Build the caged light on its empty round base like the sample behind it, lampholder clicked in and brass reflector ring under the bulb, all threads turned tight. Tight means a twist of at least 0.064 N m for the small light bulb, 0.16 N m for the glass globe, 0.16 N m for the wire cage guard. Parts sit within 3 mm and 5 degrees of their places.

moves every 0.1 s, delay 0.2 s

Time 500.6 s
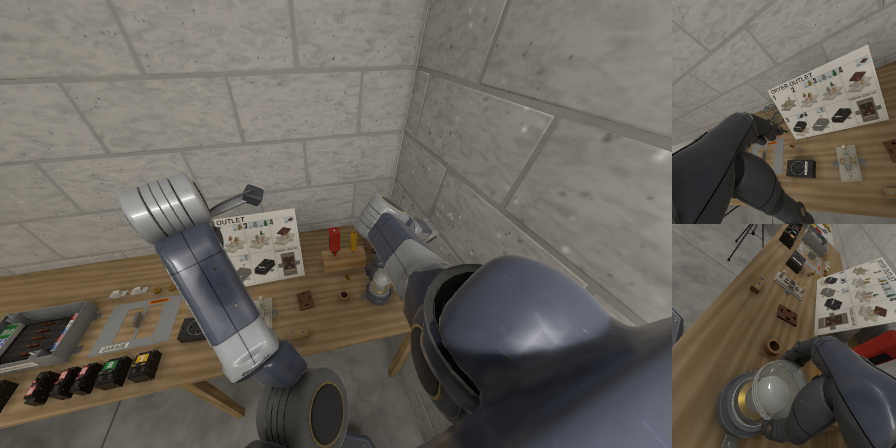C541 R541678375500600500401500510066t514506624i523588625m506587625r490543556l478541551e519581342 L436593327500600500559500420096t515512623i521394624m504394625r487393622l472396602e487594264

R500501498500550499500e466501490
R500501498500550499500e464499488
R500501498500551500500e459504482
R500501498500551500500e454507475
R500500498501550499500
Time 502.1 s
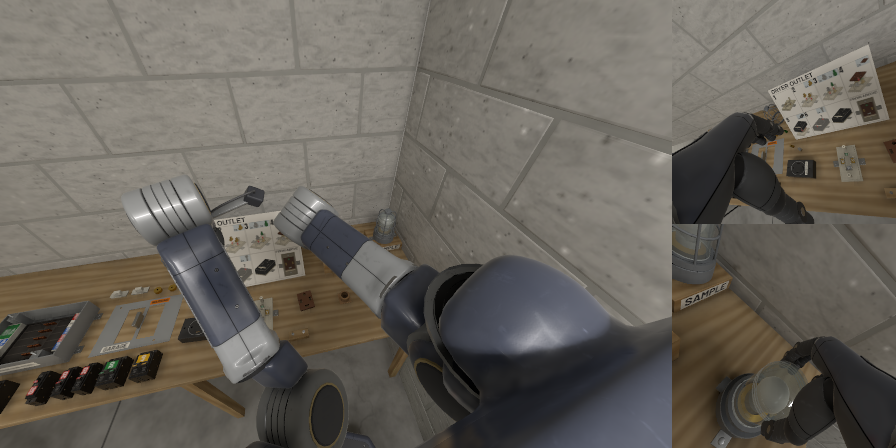C541 R542678375500600501600500508066t514505624i523586626m506586626r490543556l478541551e484568328 L436593327500600500559500420096t515512623i521394624m504394625r487393622l472396602e487594264

R498501499500550501500e521530510
R498501499500549501500
R499501499499548501500
R499500500500540501500
R499501500500530500500t503522499i499490500m501490499e532512510
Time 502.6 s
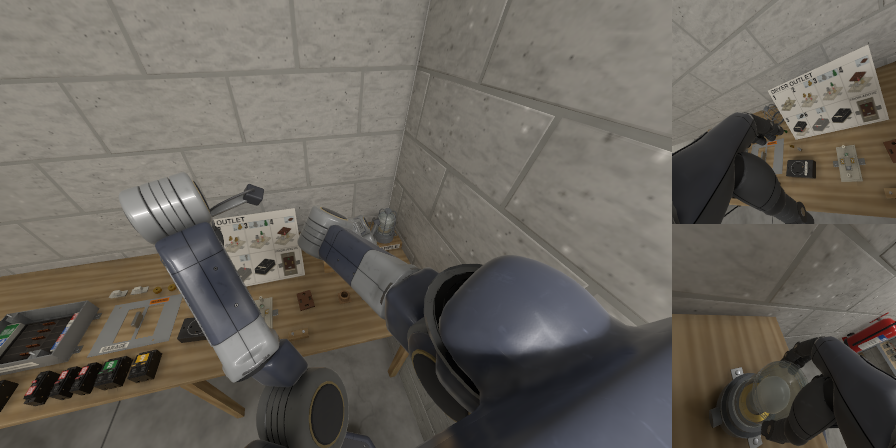C541 R541678375500600500572500431066t514505624i523587626m506587626r490543556l478541551e497581335 L436592327500600500559500420096t515512623i521394624m504394625r487393622l472396602e487594264

R499500499500517500500t501507500i500497500m500496500
Rt500499500i500501500m500501500
R499499499t500497500i500502500m500502500
R499498499500498501500t500496500i500503500m500502500
R499498499500488501500t501496500i500503500m500503500
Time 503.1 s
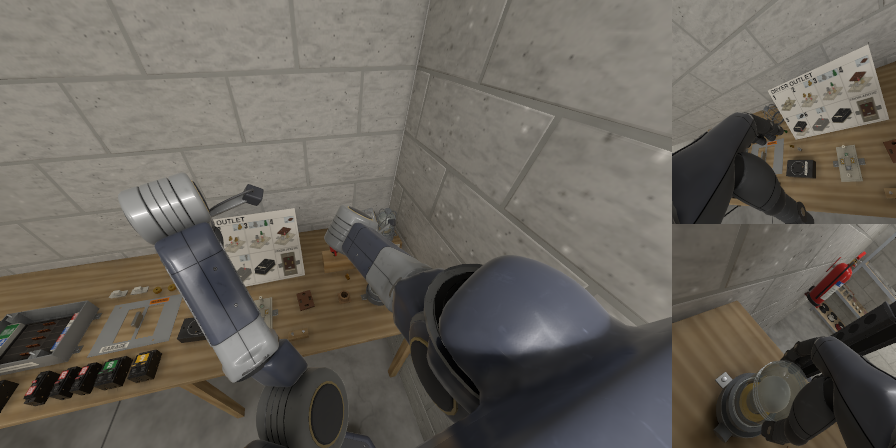C541 R541678375500600500550499413070t513504624i524590626m506590626r490543556l478541551e506584337 L436593327500600500559500420096t515512623i521394624m504394625r487393622l472396602e487594264

R500498498501475500500t501491500i500510500m500510500r500498503l500499502
R500498498501462500500i500508500r500499503l501498505
R499498498500452499500t501495500i500504499m501506499r500498506l500499504
R499498498500448499500i500499500m501501499r500499503
R500499498500447500500l500500502
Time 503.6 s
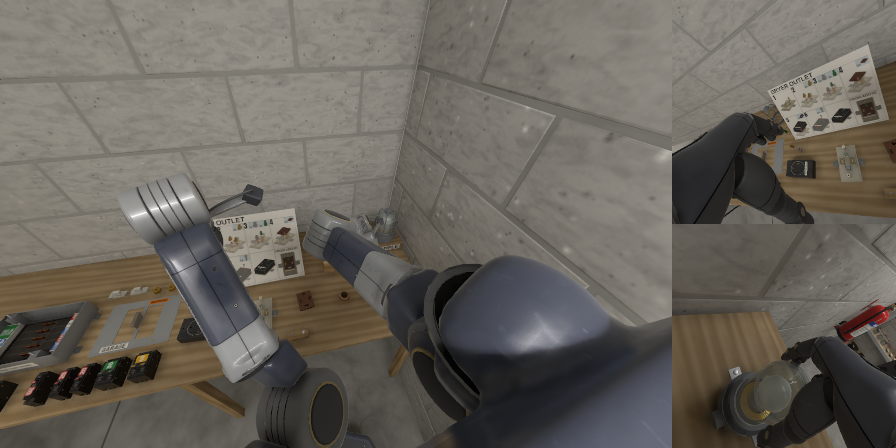C541 R540678375500600500588500453090t514494624i524599626m506600626r490542560l478539555e489581329 L436593327500600500559500420096t515512623i521394624m504394625r487393622l472396602e487594264

R501499498500447500500m500499500r500500502
R501499498501447500500
R502499498501448500500r500500502l501500502
R502499499500451499500r500500502
R500499500501462499500t500501500r500500502e530474528
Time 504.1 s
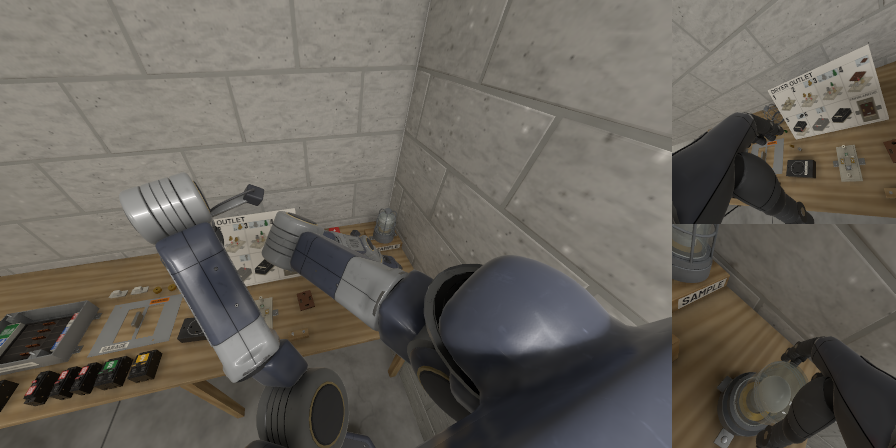C541 R541678375499600499586501550089t515494624i524598626m506599625r490541563l478539557e481570324 L436593327500600500559500420096t515512623i521394624m504394625r487393622l472396602e488594264

R499499500501474500500l500500501e516492513
R498499498500480501500r500499501
R498499498500481500500r500499501e510501507
R499499499501482500500e506506504
R501499500501476500500e504515502
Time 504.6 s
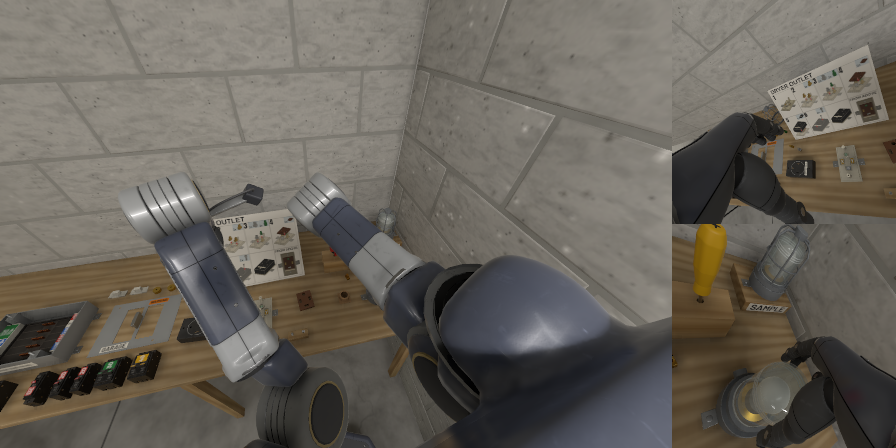C541 R541678375500600499548500588088t515495624i524598626m506599625r490540565l478539559e491564333 L436593327500600500559500420096t515512623i521394624m504394625r487393622l472396602e487594264

R502499500501463500500e500533497
R501499498500452500500e498550491
R499500497499448500500
R498500497499447501500
R499499499500447501500e532530508
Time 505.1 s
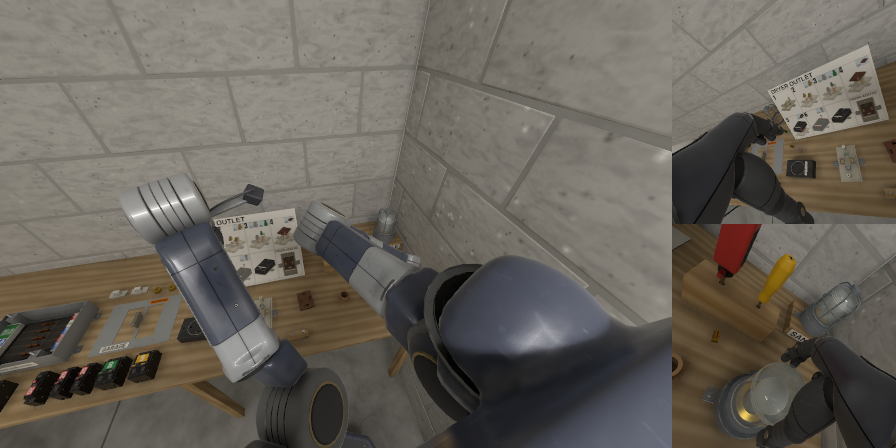C541 R541678375501600500476500597088t515495624i524598626m506599625r490540566l478539559e492582331 L436593327500600500559500420096t515512623i521394624m504394625r487393622l472396602e487594264

R500499499501447501500
R500499500501447501500e534521506
R499499499500447500500
R500499499500448500500e531512505
R500499498500448501500
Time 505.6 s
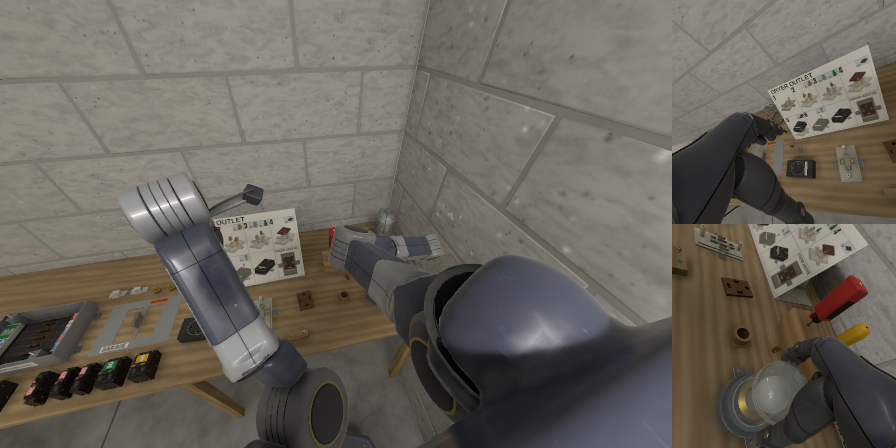C541 R541678375501600500402501519088t515495624i524598626m506599625r490540566l478539559e509596334 L436593327500600500559500420096t515512623i521394624m504394625r487393622l472396602e487594264

R500498499500448501500
R499499498500452500500t500506500i500496500m500495500e522502503
R499499498500461500500
R499498499501473501500t500506500i500496500m500495500
R499499499501488501500t500506500i500497500m500495500
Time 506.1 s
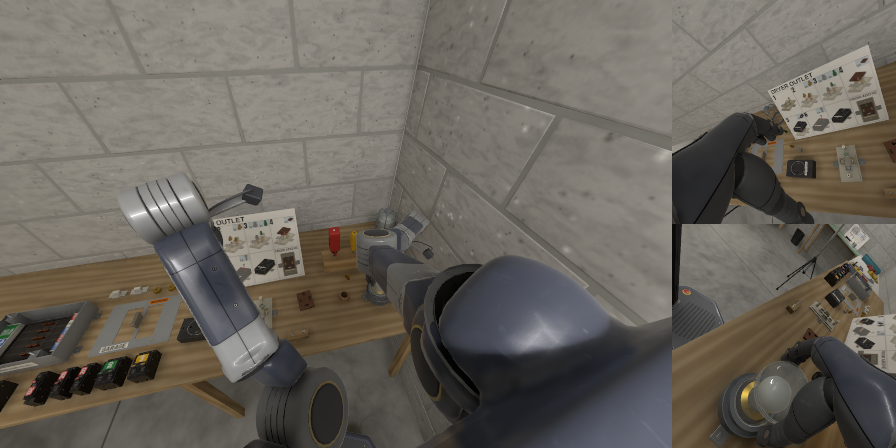C541 R541678374500600499419500441080t515500624i524595626m506595625r490540566l478539559e522598336 L436593327500600500559500420096t515512623i521394624m504394625r487393622l472396602e487594264

R499499499500498500500t500506500i500496500m500495500
Rt500506500m500495500
Rt500501500i500497500m500495500
Ri500497500m500499500
Ri500496500
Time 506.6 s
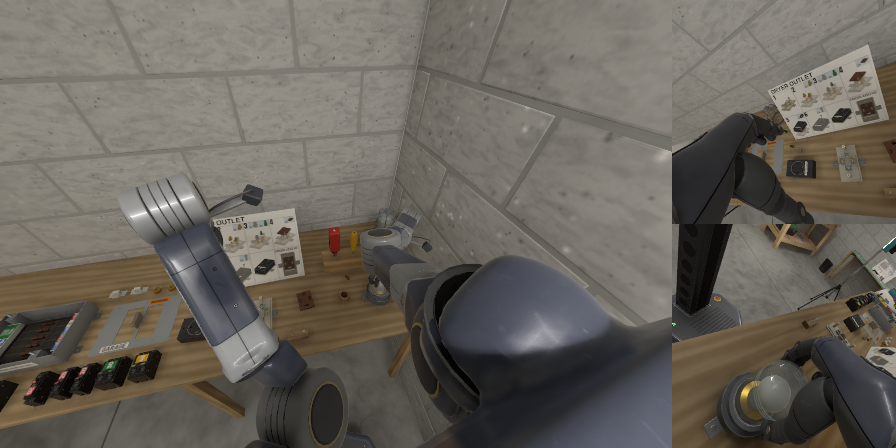C541 R541678375500600500426500433070t515504624i524590626m506590625r490540566l478539559e523599336 L436593327500600500559500420096t515512623i521394624m504394625r487393622l472396602e487594264

Rt500504500i500500499m500498500
Rt500515500i500496500m500493499r500500498l501500499
R500499498500503500500t501525498i499491500m500488498r500500497l501500497
R500500498500510500500t501528497i499488500m500486498
R499501498501522500500t502528496i499486500m500485498r500500497
R499501498501538500500m500484498r500500497l500500498e487498499
R499501498500549500500l500500498
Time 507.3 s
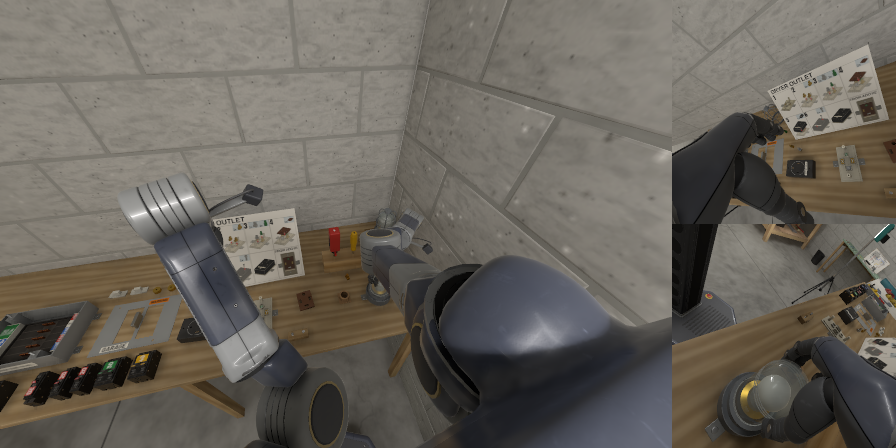C541 R541678375500600500415500447066t515507624i524589625m507589625r490540563l479539556e522599335 L436593327500600500559500420096t515512623i521394624m504394625r487393622l472396602e487594264

R499501498500552500500m499485498r500500497l500501498
R499501499500553500500e474492497
R499501499500553500500r500501497l500501498
R499501499500553500500e469484496
R499500499500553500500
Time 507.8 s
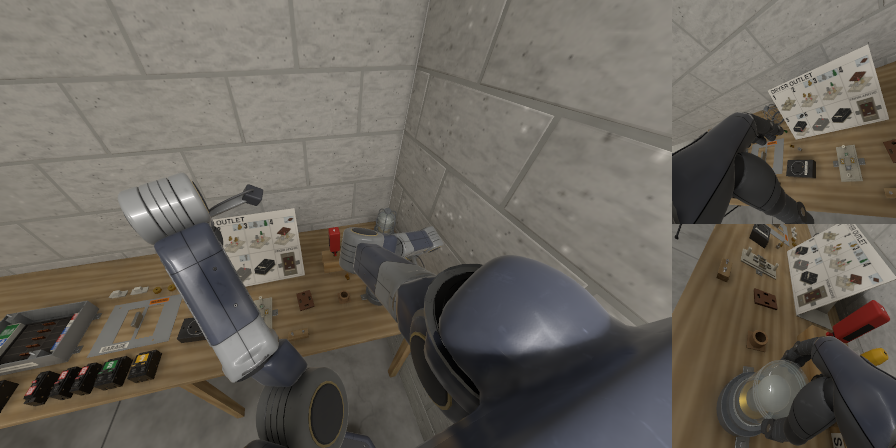C541 R541679375500600500408500540066t515507624i524588625m506588625r490540559l479540554e508595334 L436593327500600500559500420096t515512623i521394624m504394625r487393622l472396602e487594264

R499501500500554499500t502529497r499501499l500501498e466477493
R499501500500554499500e467472492
R499501499500553500500e466477486
R499501499500553500500i499489500m500488498r500501499e462488476
R499501499500553499500
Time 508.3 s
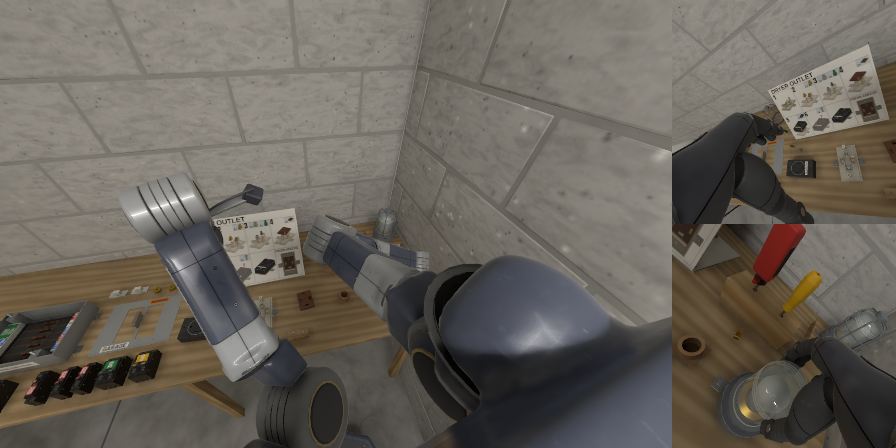C541 R541679375500600500486500599066t515506624i524587625m506587625r490541557l478542551e491583330 L436593327500600500559500420096t515512623i521394624m504394625r487393622l472396602e487594265

R499501500500553499500
R500501500500554500500
R500501500500553500500
R500501500500553499500e512481512 Le499499501
R501500500500554499500e509499507
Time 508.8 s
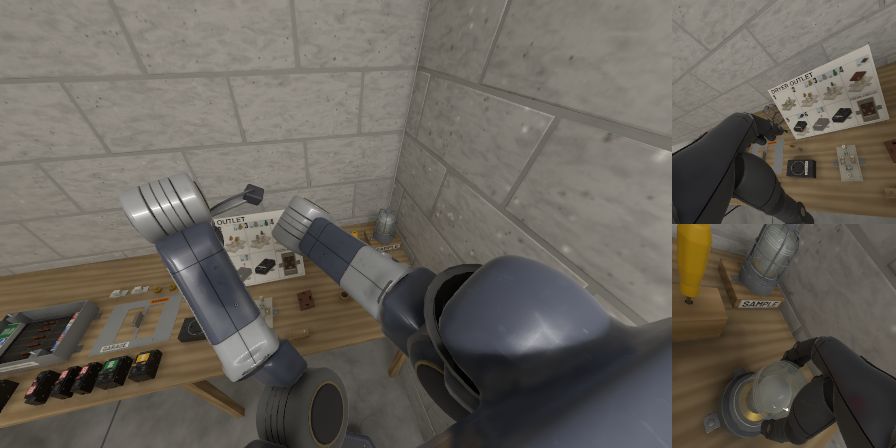C541 R541679375500600500583500556066t514506624i524587626m506587625r490542556l478542551e485567328 L436593327500600500559500420096t515512623i521394624m504394625r487393622l472396602e488594265

R501500500500552500500e506515504
R501500499500545500500e504525501
R500500499500538500500e506527501
R500500499500533500500e510526503
R501500499500528500500e513524505
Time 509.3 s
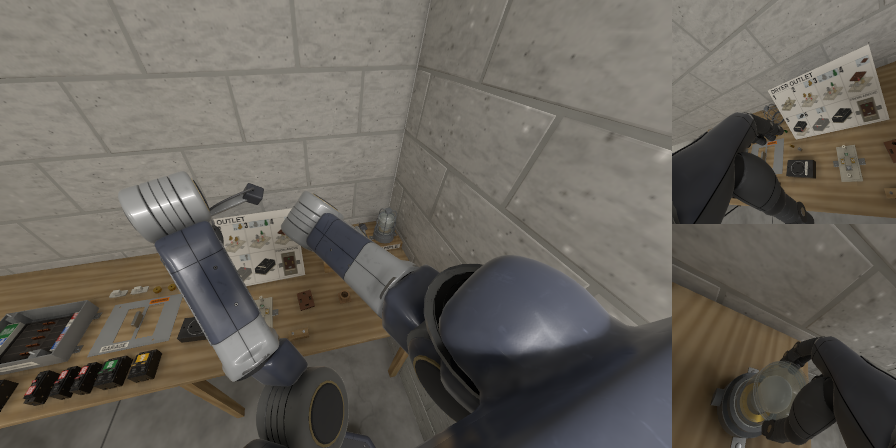C541 R541679375500600500598500480066t514506624i524587626m506587625r490542556l478542551e488573329 L436592327500600500559500420096t515512623i521394624m504394625r487393622l472396602e488594264

R500500499500523500500t506530496m500487498r500501500
R500500498500520500500
R501500498500520500500
R501500499500520500500e519513508
R501500498500520501500t508529496i497488499m499486498
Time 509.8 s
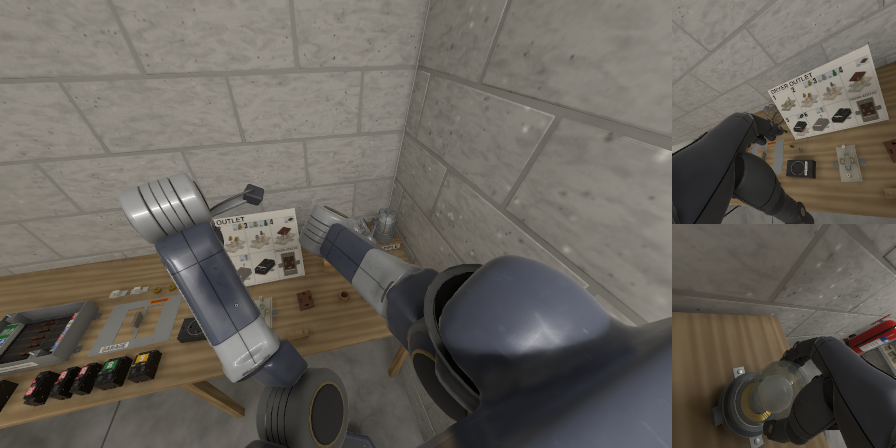C541 R541679375501600500580500440066t512507624i524588626m507588625r490543556l478542551e495580333 L436592327500600500559500420096t515512623i521394624m504394625r487393622l472396602e487594264

R500500498500518501500
R500499498500500500500t513529496m499485498
Rt517529497
hold
hold
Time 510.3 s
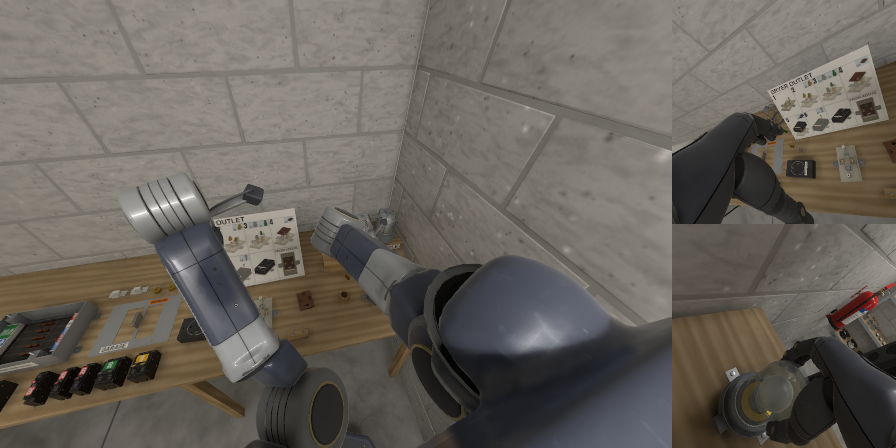C541 R541679375500600500571500430066t511507624i524588625m507589625r490543556l478542551e497582334 L436592327500600500559500420096t515512623i521394624m504394625r487393622l472396602e487594264

hold
Rt513528497
R501498499t507513500i499494501m499493500
Rt500499500i500501500m500501500
R501497499t500499500i500502500m500502500
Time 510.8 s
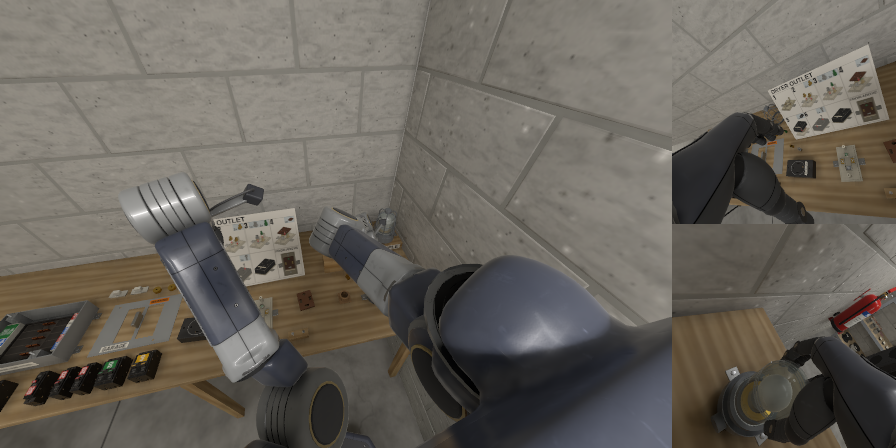C541 R541679375500600500572500430067t511506624i524588625m507589625r490543556l478542551e498582334 L436592327500600500559500420096t515512623i521394624m504394625r487393622l472396602e487594264

R501495499t501498500i500503500m500503500
R500490499500497500500t501497500i500504500m500504500
R499485498500490500500t502491500i500508500m500508500r500499502l500499502
R499484498500476500500t503489500i500508500m500508500r500497504l500499503
R499485498500461500500t503493500i499505500m500505500r500498506l501497504
R499486498500453500500r500499503l501499505
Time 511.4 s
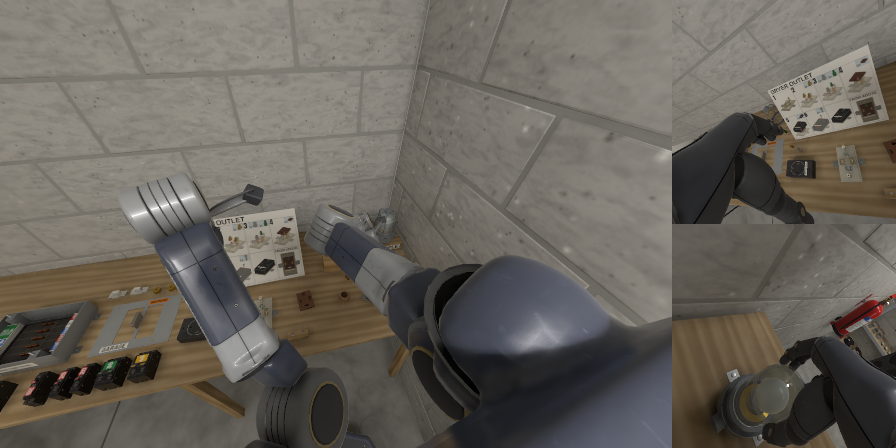C541 R541674375500600500583500444086t513496624i524598625m507598625r490541558l478541552e490577331 L436592327500600500559500420096t515512623i521394624m504394625r487393622l472396602e487594264

R500486498500451500500r500500502e471477477
R500486498500451500500t501501500r500500502l500500503e483471487
R501486499501450499500
R501487499501450499500r500500502l500500502
R501487499500453499500r500500502
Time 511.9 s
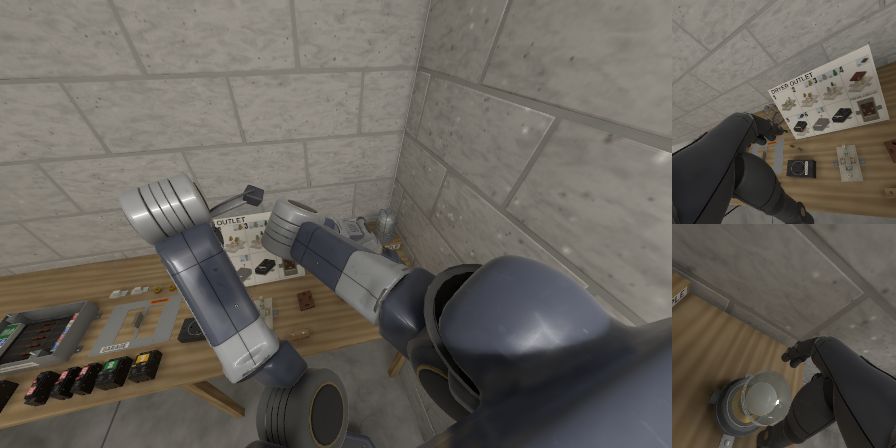C541 R541667375499600500597501525089t515495624i523599625m507599625r490540563l479539558e479562323 L436593327500600500559500420096t515512623i521394624m504394625r487393622l472396602e488594264

R500489500500464499500r500500502
R499492501501476500500r500500502e521483512
R498494500501481501500e511494506
R498494498500482501500e511496506
R499494499500482500500e510496506
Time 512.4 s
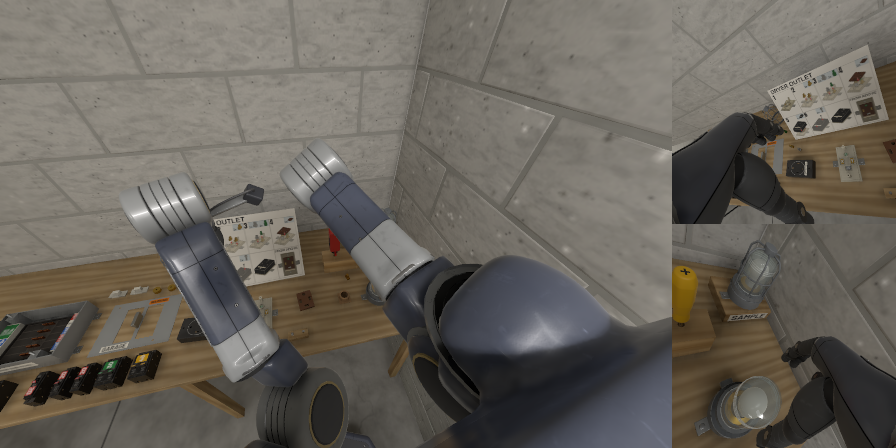C541 R541662375500600500559500581089t515495624i523599625m507599625r490540566l478539559e491546331 L436592327500600500559500419096t515512623i521394624m504394625r487393622l472396602e487594264

R498485504501475500500e511492505
R495471509501465500500e511486502
R491461514500460500500e505486498
R488458516500459500500e496495496
R487458516500460500500e493507498
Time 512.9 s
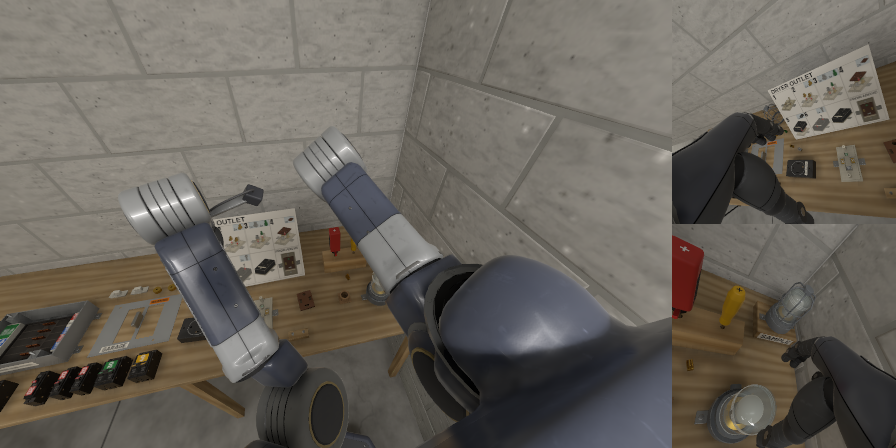C541 R538650380500600501503499600089t515495624i523599625m507599625r490540566l478539559e496541332 L436592327500600500559500420096t515512623i521394624m504394625r487393622l472396602e487594264

R487460514499462500500e498506501
R490469511499469500500e509499505
R495479507500479500500
R498488504500489500500
R498494500
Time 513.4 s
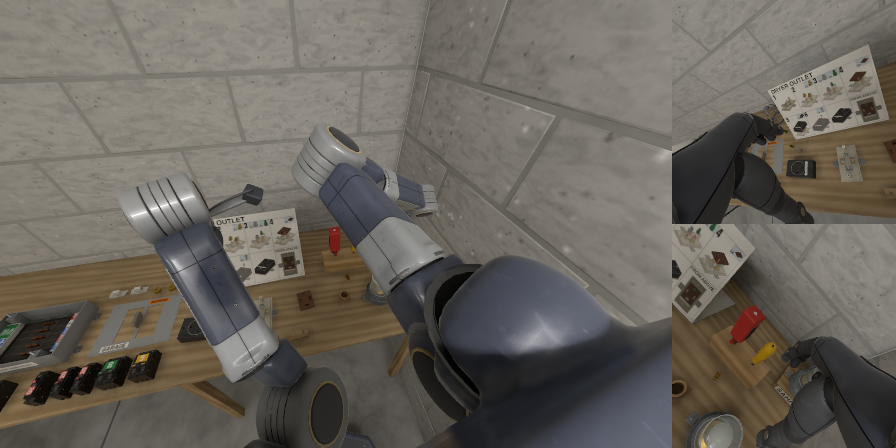C541 R533632387501600500446500584089t515495624i523599625m507599625r490540566l478539559e497541332 L436593327500600500559500420096t515512623i521394624m504394625r487393622l472396602e487594264

R499498498
R499499498
hold
hold
hold
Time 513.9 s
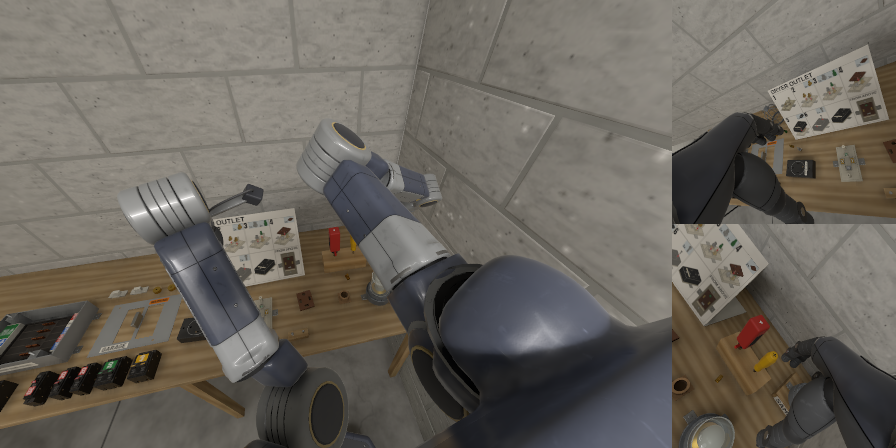C541 R533630388501600500441501581089t515495624i523599625m507599625r490540566l478539559e497541332 L436592327500600500559500420096t515512623i521394624m504394625r487393622l472396602e487594264

R499500500
hold
hold
hold
R500499498e495512501
Re486528500
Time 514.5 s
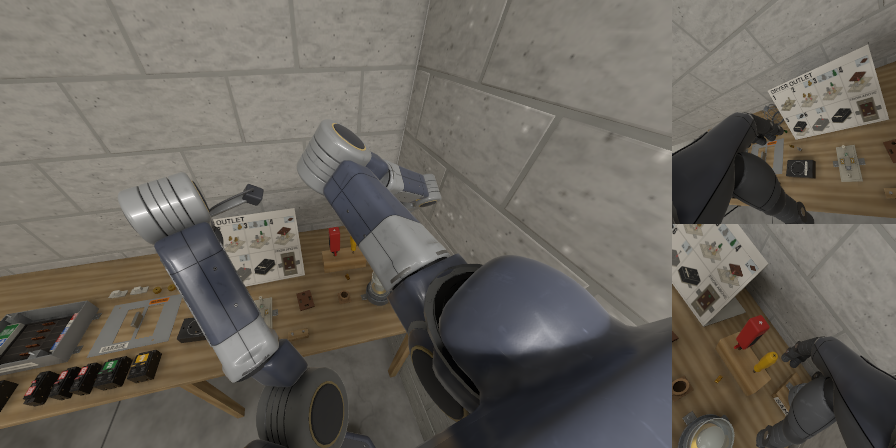C541 R532631388500600500441501581089t515495624i523599625m507599625r490540566l478539559e496541332 L436592327500600500559500420096t515512623i521394624m504394625r487393622l472396602e487594264

Re483540499
Re484544497
Re488548497
Re492548495
Re497548494
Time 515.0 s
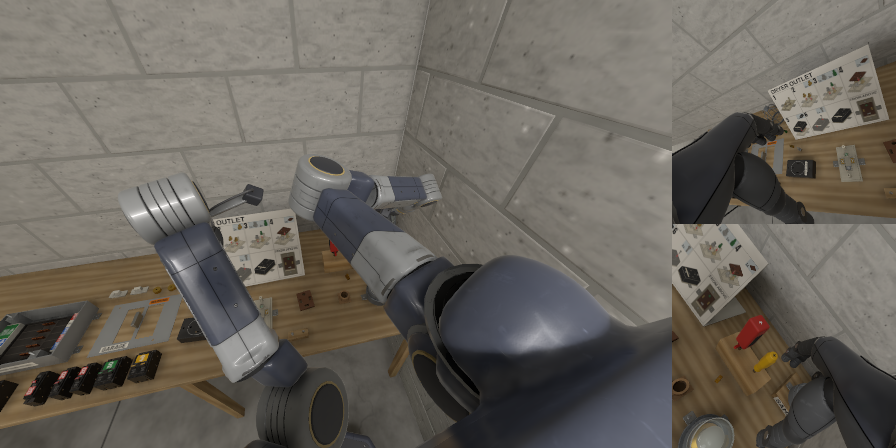C541 R533630388501600500441501581089t515495624i523599625m507599625r490540566l478539559e488561331 L436592327500600500559500420096t515512623i521394624m504394625r487393622l472396602e487594264

Re502547494
Re506546493
Re509544492
Re513541492
R500499499501500501500e517540492
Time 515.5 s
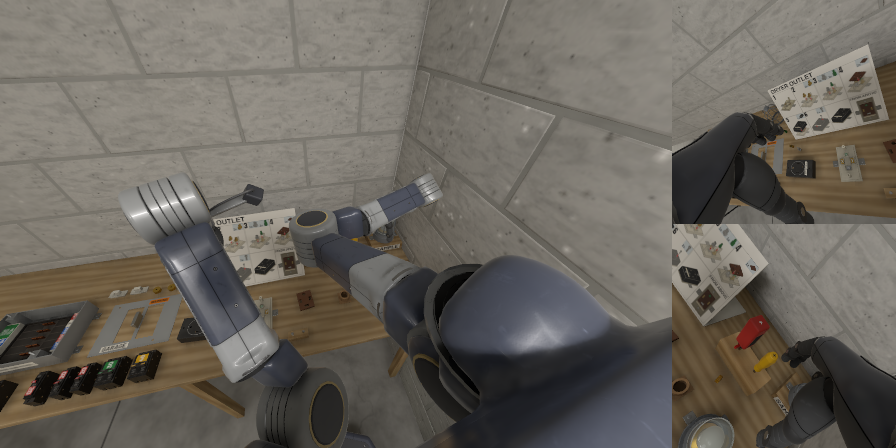C541 R532630388501600500441501581089t515495624i523599625m507599625r490540566l478539559e489587327 L436592327500600500559500420096t515512623i521394624m504394625r487393622l472396602e487594264

Re520538491
Re522535490
R501499498500500500500e524532491
Re526529491
Re527526491
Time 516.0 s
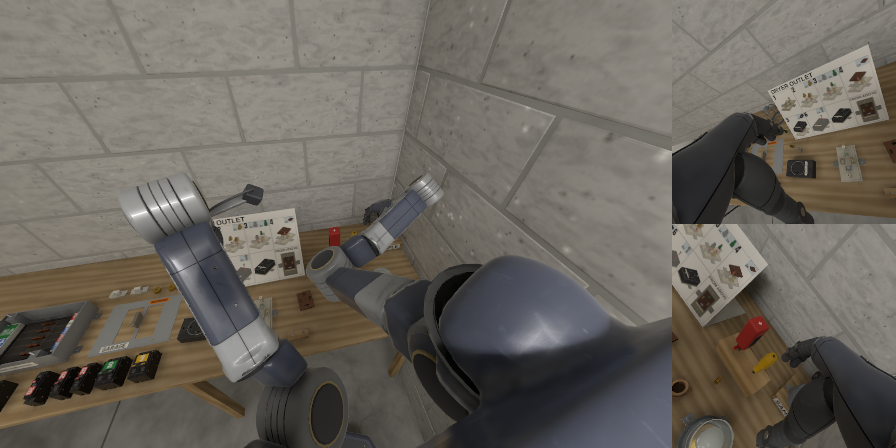C541 R532630388500600500441500581089t515495624i523599625m507599625r490540566l478539559e500608321 L436593327500600500559500420096t515512623i521394624m504394625r487393622l472396602e487594264

Re528523491
Re529521491
Re529518491
Re529515492
Re529512492
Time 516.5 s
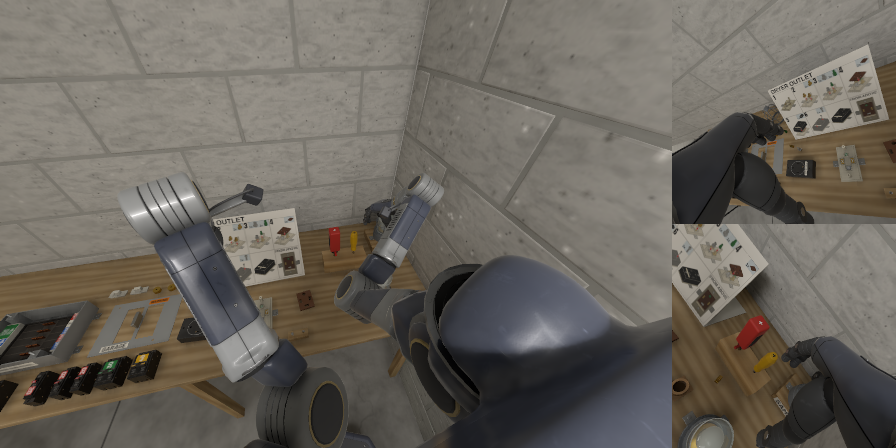C541 R533630388500600500441500581089t515495624i523599625m507599625r490540566l478539559e516620316 L436592327500600500559500420096t515512623i521394624m504394625r487393622l472396602e487594264

Re528510493
R499500498e524507494
Re514504496
hold
hold
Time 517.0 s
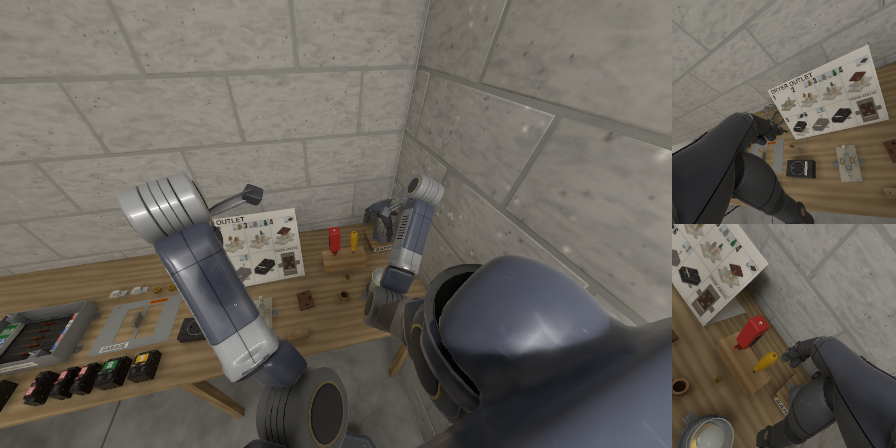C541 R532631388500600500441500581089t515495624i523599625m507599625r490540566l478539559e529625313 L436592327500600500559500420096t515512623i521394624m504394625r487393622l472396602e487594264

hold
B503503501
B509508503
B517514505
B523519508
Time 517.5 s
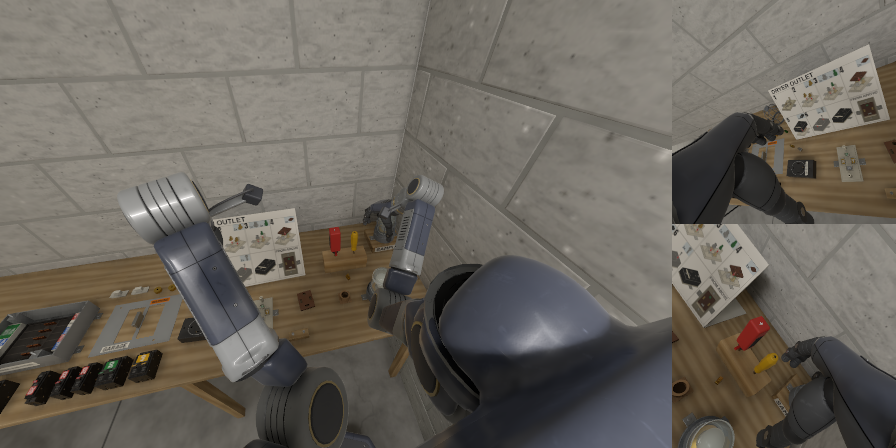C541 R532631389500600500441500581089t515495624i523599625m507599625r490540566l478539559e527625313 L435592327500600500559500420096t515512623i521394624m504394625r487393622l472396602e485594265

B529525510
B534530511
B539534512
B542537514
B545540516
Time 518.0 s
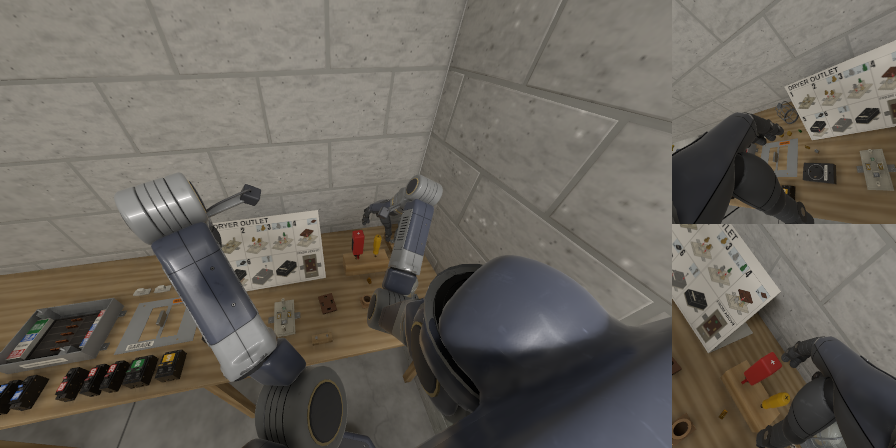C541 R532631388500600500441500581089t515495624i523599625m507599625r490540566l478539559e532625312 L435593327500600500559500420096t515512623i521394624m504394625r487393622l472396602e490594264

B548542516
B550543516
B551544517
B551545518
B551545517
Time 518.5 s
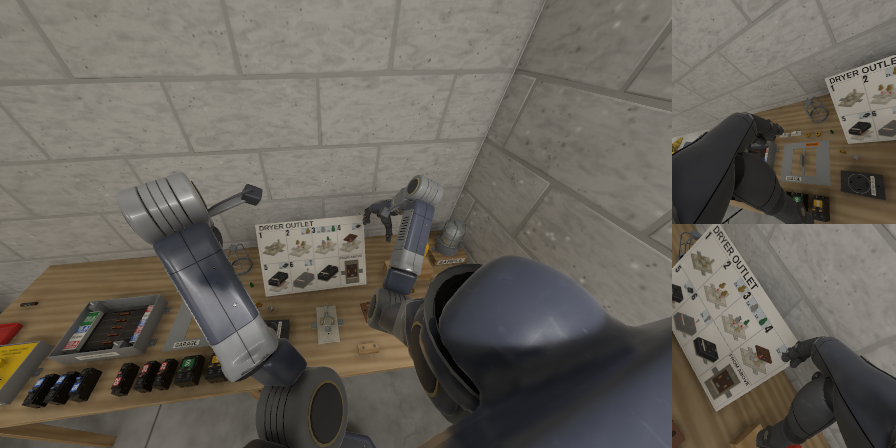C541 R532631388500600500441500581089t515495624i523599625m507599625r490540566l478539559e529625312 L435593327500600500559500420096t515512623i521394624m504394625r487393622l472396602e487594264

B549543516
B546540515
B542537514
B539534513
B534529512
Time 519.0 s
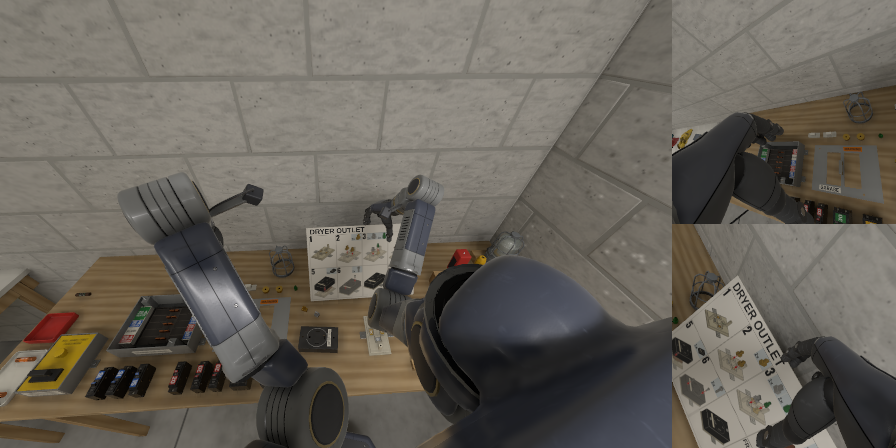C541 R533631388500600500441500581089t515495624i523599625m507599625r490540566l478539559e530625312 L436593327500600500559500420096t515512623i521394624m504394625r487393622l472396602e488594264

B529525510
B523520507
B517515505
B510509504
hold
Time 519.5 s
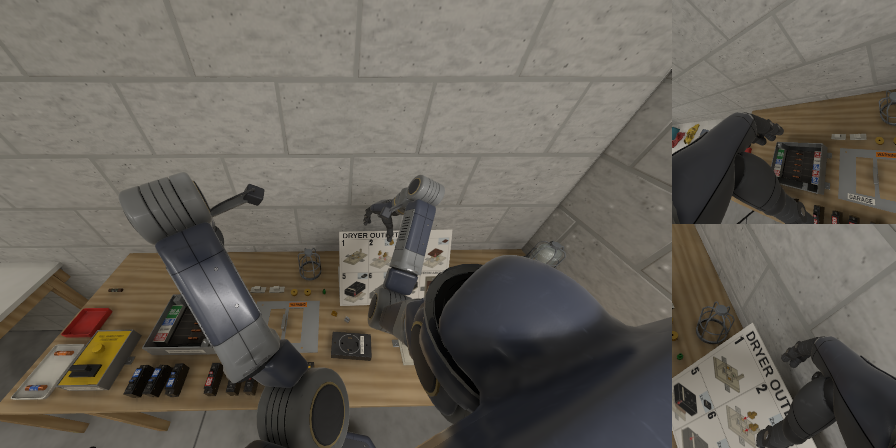C541 R533631388500600500441500581089t515495624i523599625m507599625r490540566l478539559e531625312 L437593327500600500559499420096t515512623i521394624m504394625r487393622l472396602e489594264

hold
hold
hold
hold
hold
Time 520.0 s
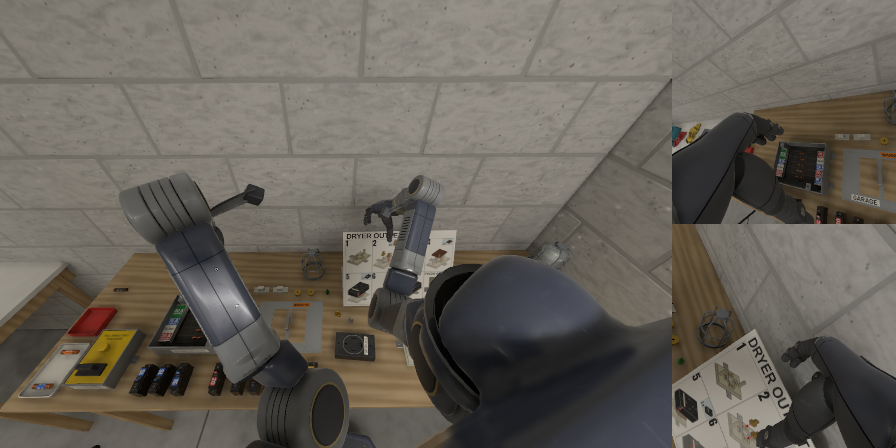C541 R532631388500600500441500581089t515495624i523599625m507599625r490540566l478539559e528625313 L436592327500600500559500419096t515512623i521394624m504394625r487393622l472396602e486594264

hold
hold
hold
hold
hold
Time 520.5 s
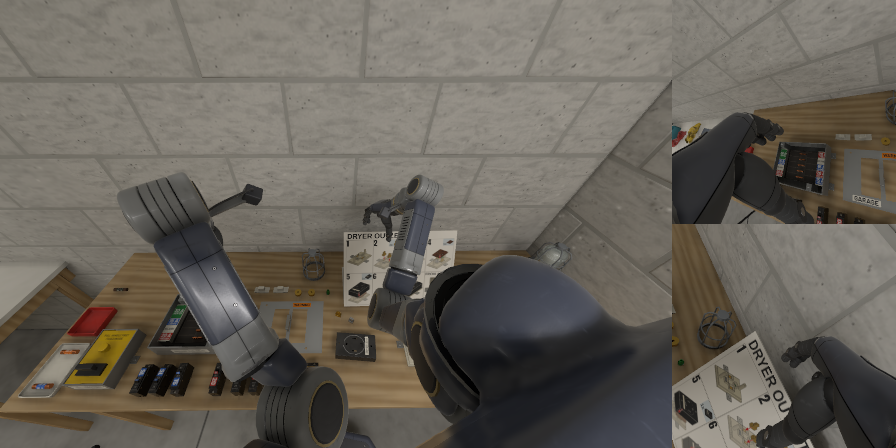C541 R533631388500600500441500581089t515495624i523599625m507599625r490540566l478539559e529625313 L436592327500600500559500420096t515512623i521394624m504394625r487393622l472396602e487594264

Rt500499500i499501500m499494500
Rt500497500i496503500m498473493
Rt500495500i494505499m499451472
Rt500494499i493505498m500454455
R500499498m503474462
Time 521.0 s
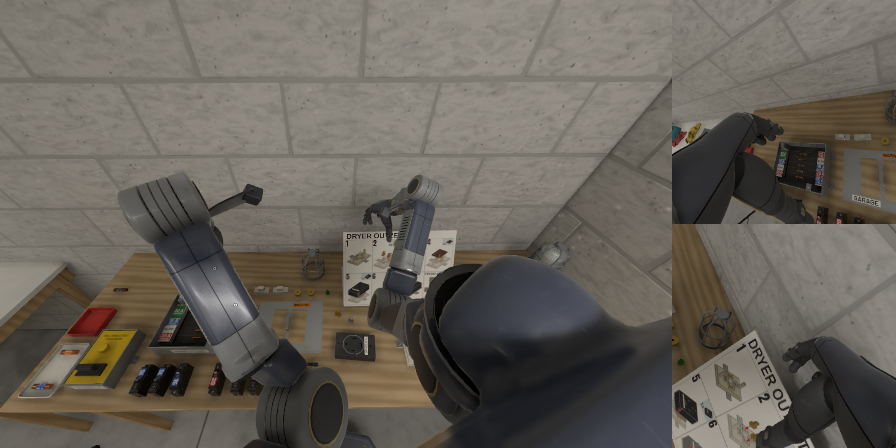C541 R532631388500600500441500581079t515492624i520603625m503570617r490540566l478539559e529625312 L436593327500600500559500420096t515512623i521394624m504394625r487393622l472396602e487594264

Rm502492480
Rm500498493
Rm500499495
R498498499t500503501i500499500m500500496
R492493500500502500500t500505501i500495501m500500497
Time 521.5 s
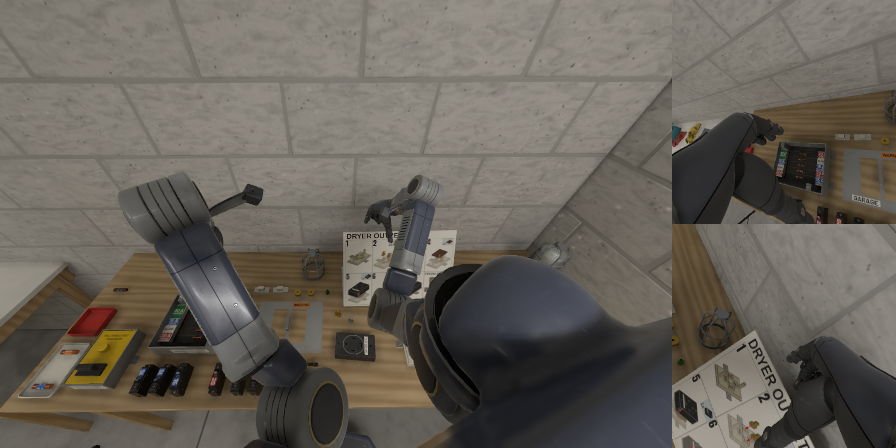C541 R532631388500600500441500581070t515488623i515603625m506543577r490540566l478539559e529625313 L436592327500600500559500420096t515512623i521394624m504394625r487393622l472396602e487594264

R484490502500505500500t500503501i500497501
R471494506500508500500t500504501
R460500509500510500500t500507502i500499500m500500499r500500499
R455505509501511500500t500504500i500501499m500501500r499500500
R454508509501512500500t500503499i500495499r500500501
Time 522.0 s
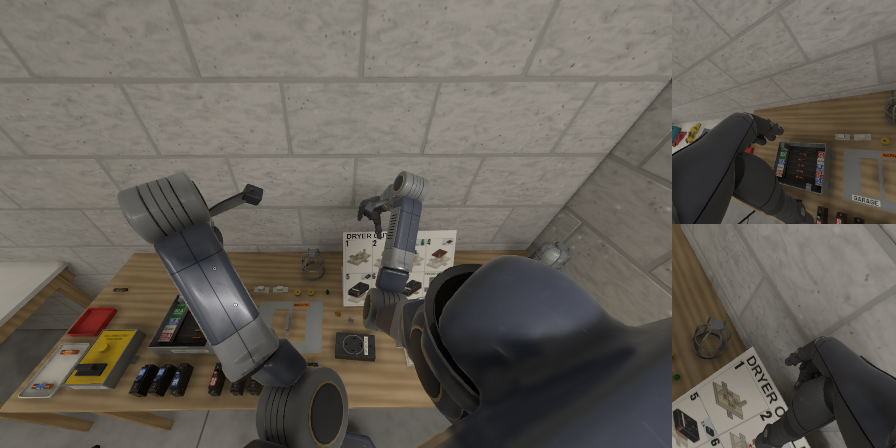C541 R520629392500600499450501587061t515494625i515598626m506543574r490540566l478539559e524625312 L436592327500600500559500420096t515512623i521394624m504394625r487393622l472396602e487594264

R455511509500512500500i500499499m500500501r500500501
R456512509500511500500t500505500i500497500
R458514509501511500500t500506500i500495500
R458517509501511500500t500506500i500494500
R460522508500511500500t500504500
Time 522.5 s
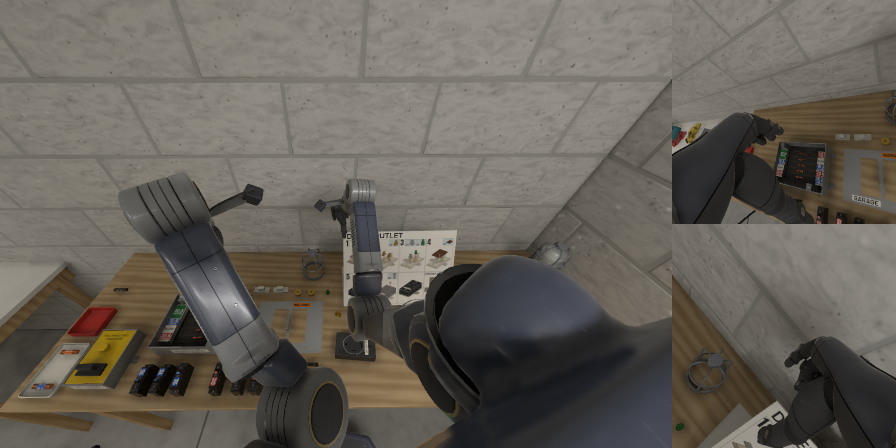C541 R495635398500600500471500596052t515501624i515593626m506544575r490540566l478539559e515625309 L436592327500600500559500420096t515512623i521394624m504394625r487393622l472396602e487594264

R463526507501512500500t500508500i500496500
R469532506501512500500t500505500i500495500
R474537505501511500500t500508500i500492500
R481540503501511501500t500502500i500497500r500500499
R488541501500511501500t500510500i500491500m500500497r500500497l501500498
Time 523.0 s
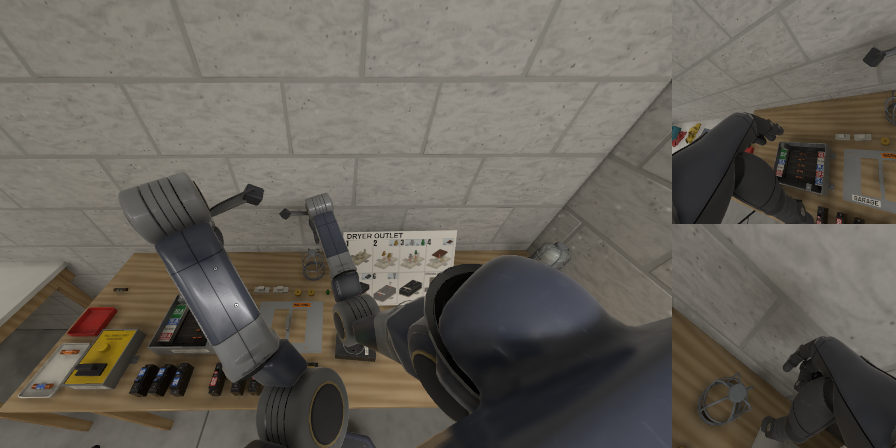C541 R477652403501600500492500600039t515509624i515584626m506544575r490540566l478539559e509624308 L436592327500600500559500420096t515512623i521394624m504394625r487393622l472396602e487594264

R494535500500509500500t500503500i500495500m500500499r500500499l501500500
R497524499501506500500t500503500i500495500r500500501
R499512498501503500500t500503500i500498500m500500502
Rt500507499i500492499m500500501r500501500
Rt500502500i500499500r500501500
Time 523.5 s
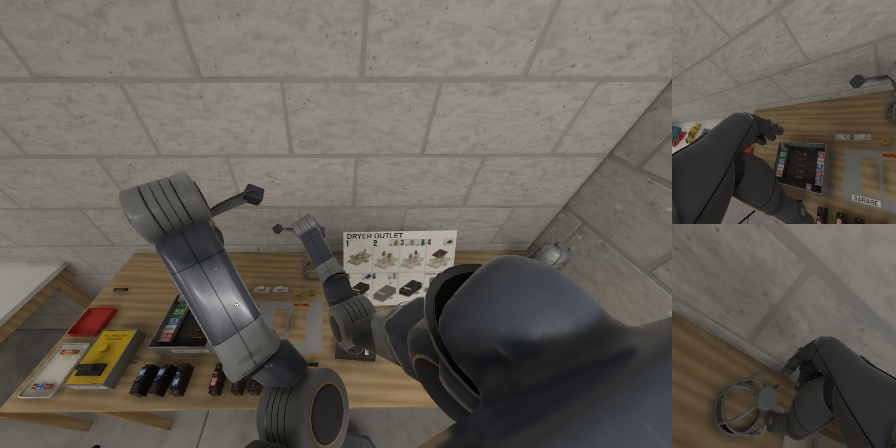C541 R473669403500600500507500600029t515516624i515576626m506544574r490540566l479539559e507624306 L436592327500600500559500420096t515512623i521394624m504394625r487393622l472396602e487594264

Rr500499500
Rr500499500
hold
R500503499
R500511499
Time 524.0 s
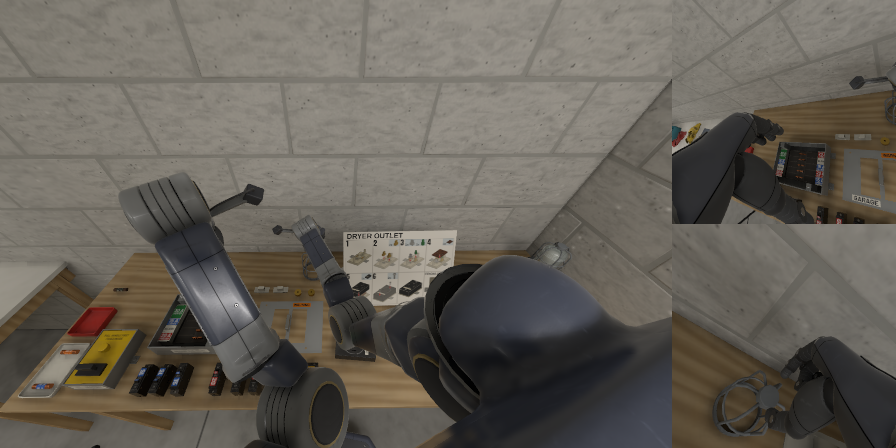C541 R473669403500600500507500600026t515518624i515575626m506544574r490540566l479539559e507624306 L436592327500600500559500420096t515512623i521394624m504394625r487393622l472396602e487594264

R500515498500499500500t500504500i500497500
R500516498t500508499i500492499m500500498r500501498l500500498
R500512498t500506500i499495500m499500500r500501500l500499500
R500505498t500504500i499495500m500500501
Rt500498500i500496500m500500501r500500501l500500501
